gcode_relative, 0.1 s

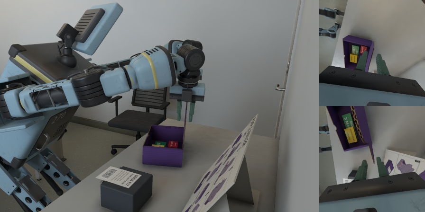R 657 -153 217, -3 14 -99, 100 9 -2, 28. L 633 154 218, -2 -14 -99, 100 9 -3, 27. Base. Camera 733 -1002 510, -18 94 -29, 98 20 4

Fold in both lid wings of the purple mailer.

T1 G91 G1 X0.1 Y1.5 Z-8.2 A-0.1 B0.2 C0.0 S17.7
T2 G91 G1 X0.2 Y-1.5 Z-8.3 A0.0 B0.0 C0.0 S18.0
